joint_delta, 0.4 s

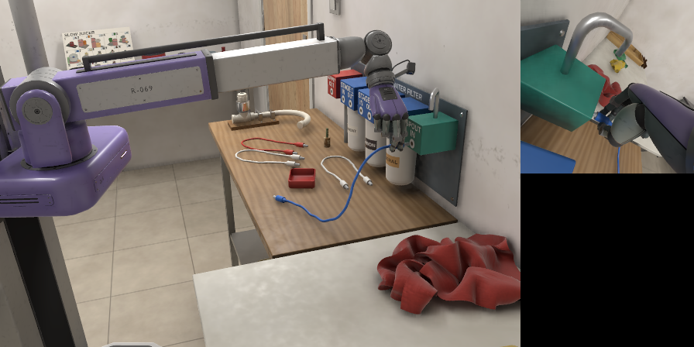R joints -16 92 264 -37 -95 94, 802 105 990, 1 0 -100, 18 -98 0, 9, tips 16 37 121, 24 62 122, 6 61 123, -8 29 65, -17 31 57. Torso joints 660. Base. Camera 593 -971 1415, -9 91 -41, 100 7 -6

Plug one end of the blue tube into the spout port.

R500500509500500500491t502519492i498491498m499489495r500500499l500500501 B500500500
